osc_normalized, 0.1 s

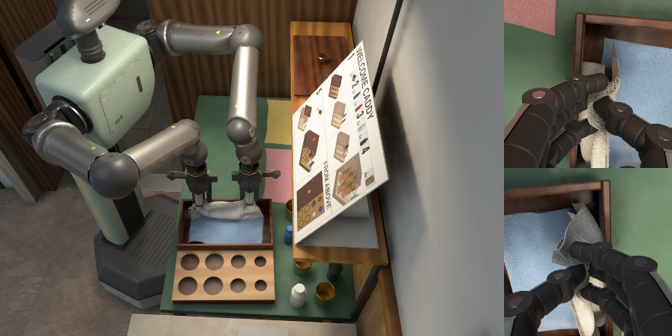R 406 -64 908, -1 1 -100, -44 90 1, 0, tips 0 -11 143, 23 -6 142, 0 7 148, -23 -2 144. L 538 15 900, -1 1 -100, 45 -89 -1, 0, tips 0 14 143, 23 8 143, 0 -4 148, -23 7 143. Base. Camera 908 -696 2065, -28 55 -78, 89 45 0

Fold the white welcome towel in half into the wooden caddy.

[0.001, -0.001, 0.019, 0.000, 0.000, 0.000, 1.00, 0.000, 0.000, 0.000, 0.000, 0.000, 0.000, 0.000, 0.000, 0.000, 0.000, 0.000, 0.000, 0.004, -0.001, 0.022, 0.000, 0.000, 0.000, 1.00, 0.000, 0.000, 0.000, 0.000, 0.000, 0.000, 0.000, 0.000, 0.000, 0.000, 0.000, 0.000, 0.000, 0.000, 0.000]
